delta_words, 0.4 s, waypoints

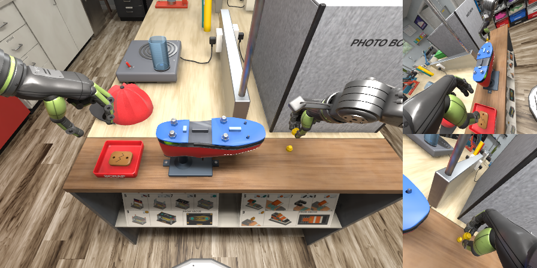R 275 430 376, 0 100 -1, 3 1 100, 14, tips 15 31 125, 24 60 126, 6 60 126, -10 41 62, -21 40 56. L -223 298 276, 3 100 1, -76 3 -64, 44, tips 15 -18 124, 24 -76 126, 6 -77 125, -10 -40 66, -22 -39 59. Base. Head 0 50. Camera 1388, 0 77 64, 100 0 0

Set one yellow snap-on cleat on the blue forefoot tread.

R left 109 up 85 near 37 tipnear 1 ccw 18 close 14t500505499i499496499m500498499r500499501l500500500 L right 0 open 1t500500500i500500500m500500500r500500499l500500500 B500500500
